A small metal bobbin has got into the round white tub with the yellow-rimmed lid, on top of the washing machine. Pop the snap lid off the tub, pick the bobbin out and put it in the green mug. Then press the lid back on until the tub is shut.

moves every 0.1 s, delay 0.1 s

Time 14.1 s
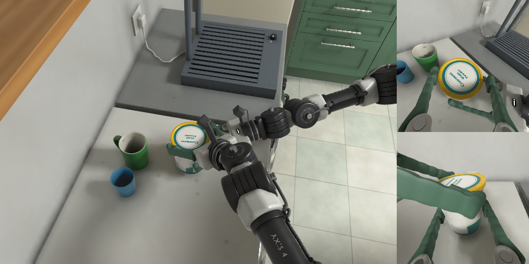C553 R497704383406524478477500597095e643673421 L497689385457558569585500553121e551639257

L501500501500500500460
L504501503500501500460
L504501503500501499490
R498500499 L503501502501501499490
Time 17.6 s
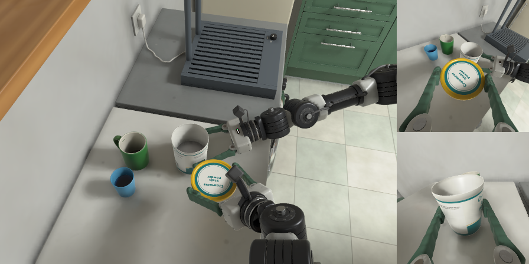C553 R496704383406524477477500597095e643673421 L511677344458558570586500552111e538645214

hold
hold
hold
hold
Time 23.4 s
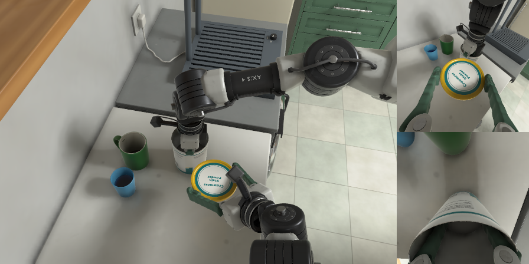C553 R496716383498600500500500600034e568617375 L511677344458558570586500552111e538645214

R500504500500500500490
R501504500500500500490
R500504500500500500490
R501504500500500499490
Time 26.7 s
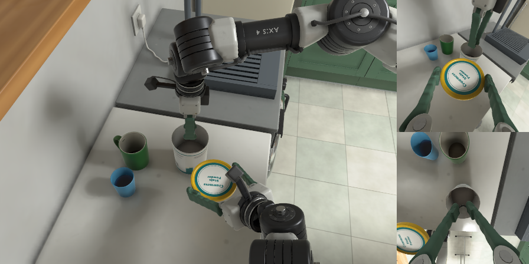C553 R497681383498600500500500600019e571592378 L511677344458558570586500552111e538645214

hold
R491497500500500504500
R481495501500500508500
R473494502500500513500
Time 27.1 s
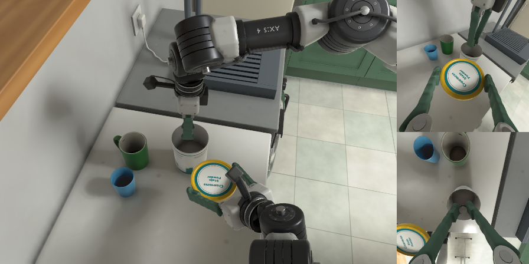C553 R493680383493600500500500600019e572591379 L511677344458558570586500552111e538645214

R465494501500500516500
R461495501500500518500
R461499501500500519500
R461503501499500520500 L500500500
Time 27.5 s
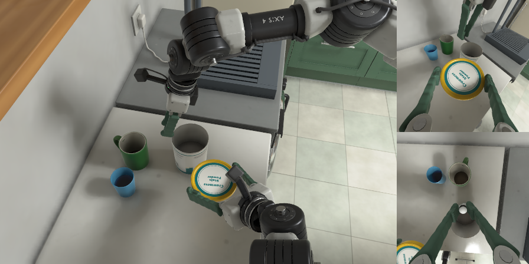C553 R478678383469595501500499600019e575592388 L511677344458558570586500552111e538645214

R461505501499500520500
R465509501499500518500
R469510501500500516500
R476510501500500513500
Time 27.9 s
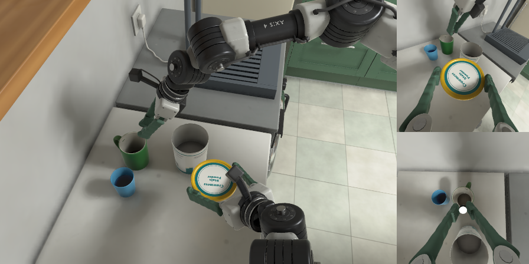C553 R462681384446584500500500600019e576599394 L511677344458558570586500552111e538645214

R483507501500500510500
R490504500500500506500
hold
R499501500500500501500
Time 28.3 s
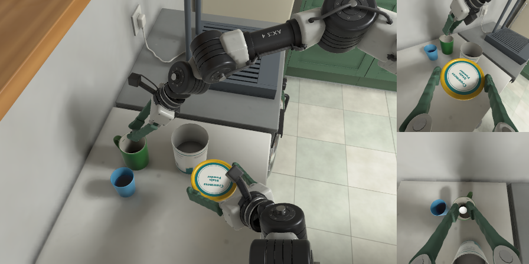C553 R458683384439579500500500600019e577603396 L511677344458558570586500552111e538645214

hold
hold
hold
R496506500500500497500
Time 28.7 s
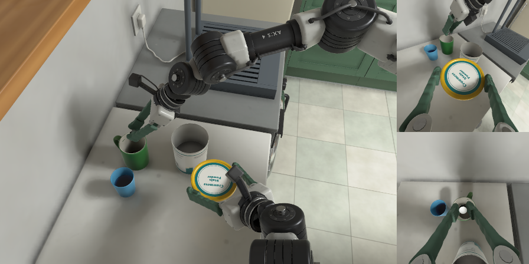C553 R457684384438579500500500600019e577603396 L511677344458558570586500552111e538645214

R492513500500500494500
R490518499500500492500
R492519500501500492500
R494518499501500494500e484519455
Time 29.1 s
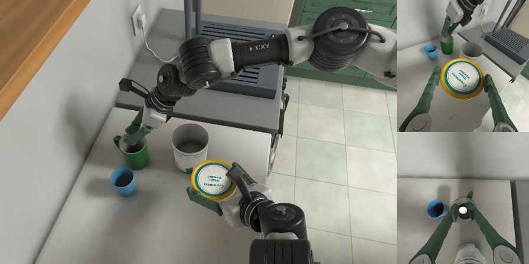C553 R454689384446584499500501600019e571607385 L511677344458558570586500552111e538645215

R497519500501500495500e490523460
R499518502500501497500e493528467
R498514500500501498500e497528475
R499509499501500498500e499519485
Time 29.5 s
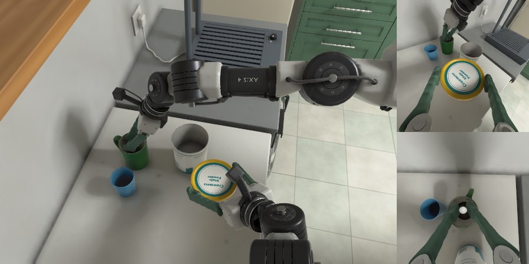C553 R453698385452588500501501600019e566621365 L511677344458558570586500552111e538645214

R499503499501499499500e500508494
hold
hold
R500501500500500500510
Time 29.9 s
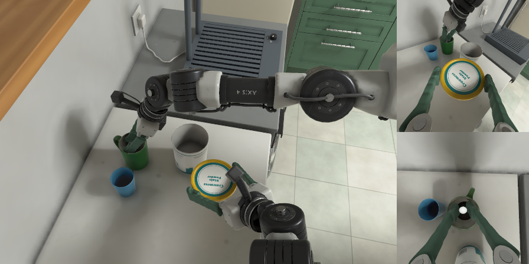C553 R453698384453588500500500600019e566623364 L511677344458558570586500552111e538645214

R500500500500500500507
hold
hold
hold
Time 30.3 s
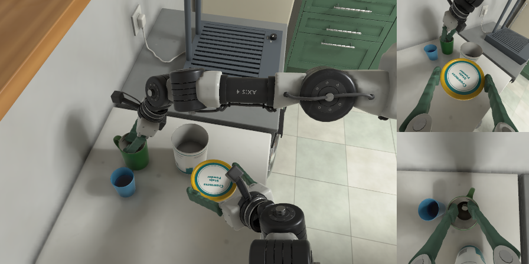C553 R453698384453588500500500600026e566622364 L511677344458558570586500552111e538645214

hold
hold
R500491500500500501500e501485510 L499501504
R500480501500501503500e502471521 L497501509
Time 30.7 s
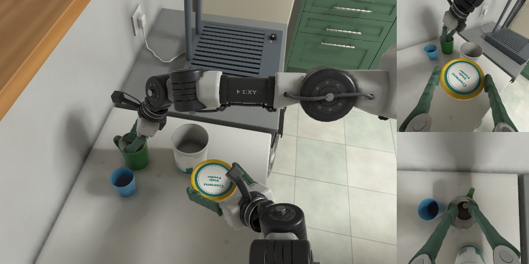C553 R453698384453588500500500600026e566620365 L511677345458558570586500552111e538645215

R502472504499501504500e506464535 L496501515
R507471507499500503500 L496502518
R515476515500501503500 L495502520
R522484521500502502500e522482554 L494502519
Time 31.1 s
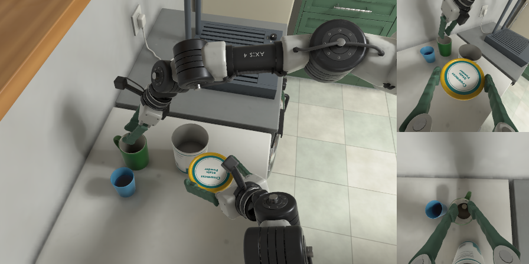C553 R456686388448585501502500600026e571605384 L509678352458558570586500552111e539644222

R525486526500503503500 L494502520
R529485530500503503500 L494503523500499501500
R532484533499503503500 L494503524
R534483535499504503500 L494503523
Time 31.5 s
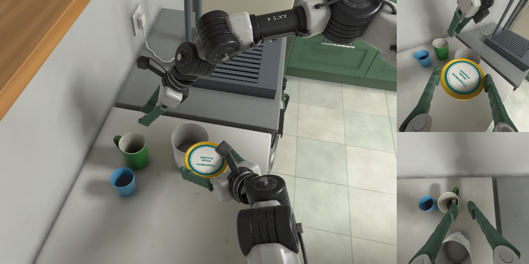C553 R468679400443582504506499600026e585600407 L506679362457558570585500552111e541643231

R534483535500504503500 L494503520
R534483535500504503500 L495502517
R533483534500504503500 L495501514
R531485532500503503500 L496501511
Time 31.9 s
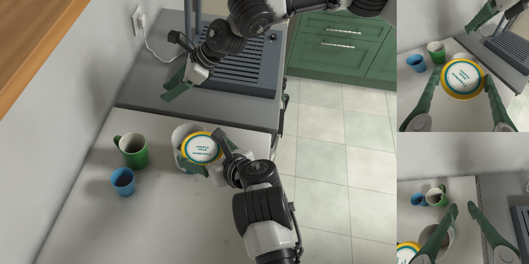C553 R483671416439579508513499599026e602597424 L504680370457558570585500552111e543641239

R527487528499503502500 L498501509
R520490522499502502500 L499501505
R513493514500501501500 L499500502
R506497507
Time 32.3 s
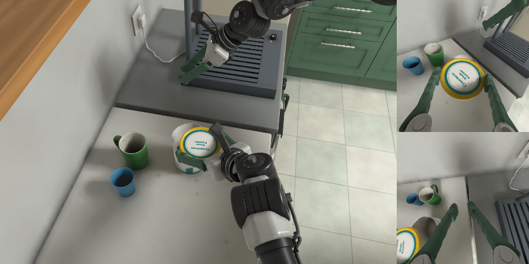C553 R493667425437577510516500599026e614596431 L503680372457557570585500552111e544640242

R501499501
hold
hold
R500500500
R500500500500500500540
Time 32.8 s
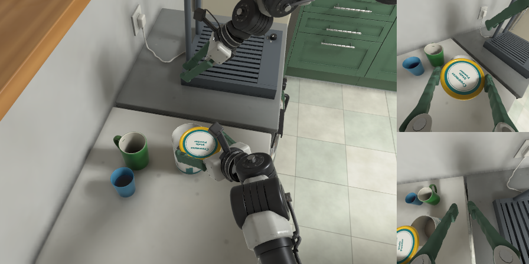C553 R493667426437577510516500599026e615596432 L503680372457557570585500552111e544640242

R500500500500500500540 L496501506
R500500500500500500540 L491501515
R500500500500500500540 L488501522
R500500501500500500540 L486502524
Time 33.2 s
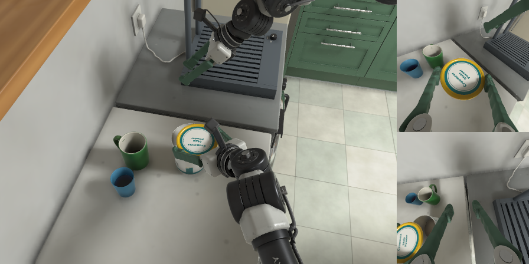C553 R493666426437577510516500599065e615596432 L500681378457558570585500552111e546638248

R500500500500500500540 L488505519
R500500500500500500540 L493509511501500500500
R500500499500500500531 L497512504
L499512501
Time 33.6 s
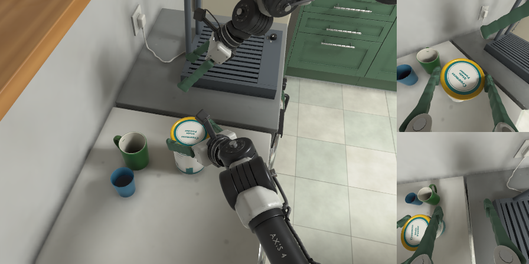C553 R493667426437577510516500599115e614596432 L497684384458558570585500552111e549637255

L500510500
L500508500
L500508500
L500508500
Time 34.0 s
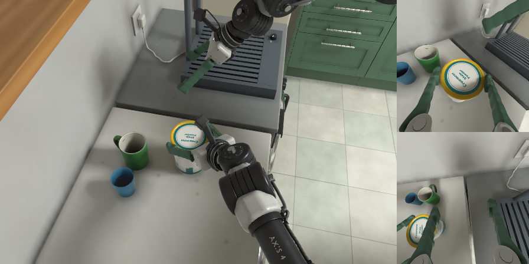C553 R493667426437577510516500599124e614596432 L496688384457557570585500552111e550639256

L500508500
L500510500
R499501501 L500513500
L500516500
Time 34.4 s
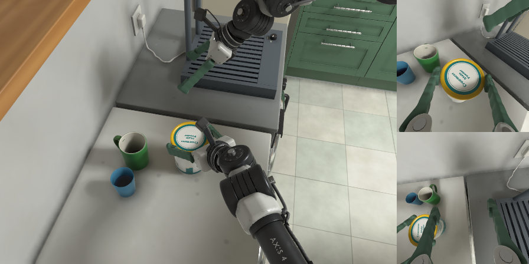C553 R494666425437577510516500599124e614596432 L496689384457556571585500552111e551640256

hold
L500513500
L500510500
L500506500
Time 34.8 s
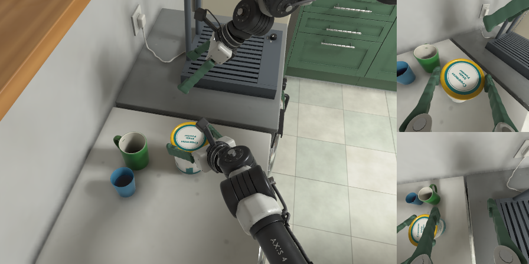C553 R494666425437577510516500599124e614596432 L496689384457556571585500552111e551640256

L500504500
L500502500
L500501500
hold
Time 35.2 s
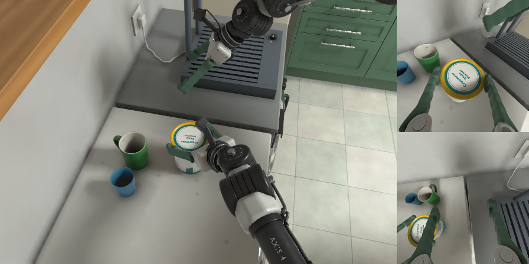C553 R493666426437577510516500599124e614596432 L496689384457557570585500552111e551639256

hold
L500501500500500500513
hold
hold
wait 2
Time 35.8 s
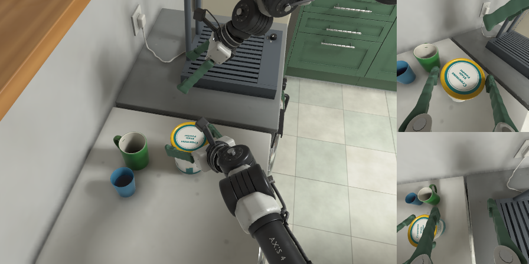C553 R493667426437577510516500599124e614596432 L496689384457557570585500552124e551640256

hold
L502498498
L505494493
L507490488
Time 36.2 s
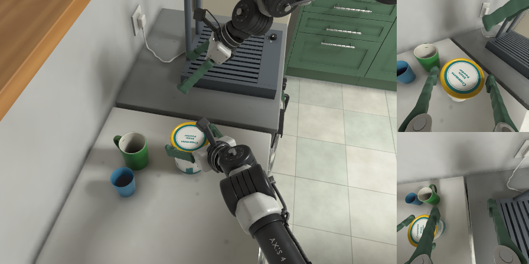C553 R493667426437577510516500599124e614596432 L498688383457557570585500552124e549640254

L508487485
L510483483
L513478480
L515473477
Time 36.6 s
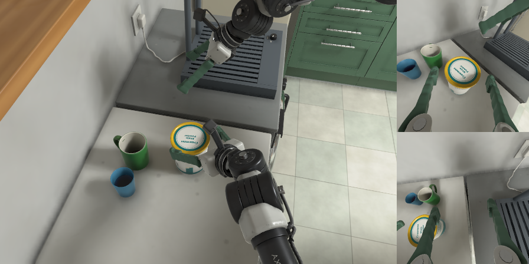C553 R493667426437577510516500599124e614596432 L502681375457557570585500552124e544640244

L516469474
L516468474
L514470477
L511475481
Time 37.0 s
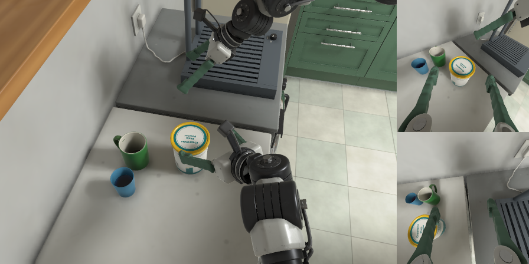C553 R493666426437577510516500599124e614596432 L509667364457556570585500552124e540637234

L508482486499500499500
L506488491
L503494495
hold
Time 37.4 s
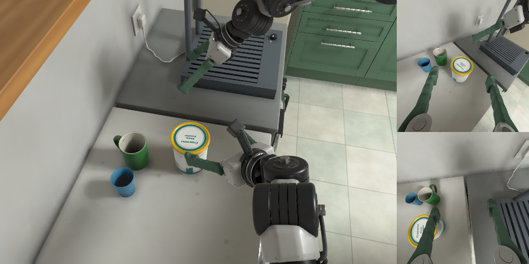C553 R493667426437577510516500599124e614596432 L512661359457557570585500552124e538635231

hold
hold
hold
hold
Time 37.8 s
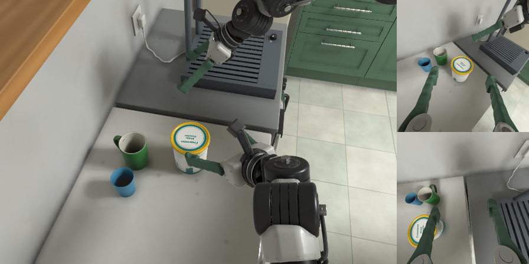C553 R493667426437577510516500599124e614596432 L511662359457557570585500552124e538635232

hold
hold
hold
hold
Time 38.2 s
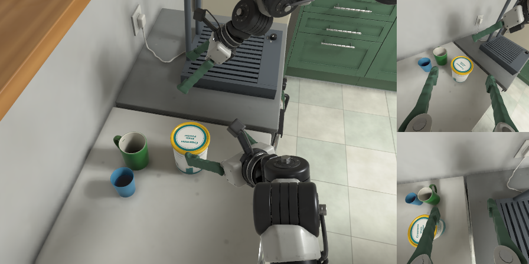C553 R493667426437577510516500599124e614596432 L511661359457557570585500552124e538635232

hold
hold
hold
hold
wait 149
done
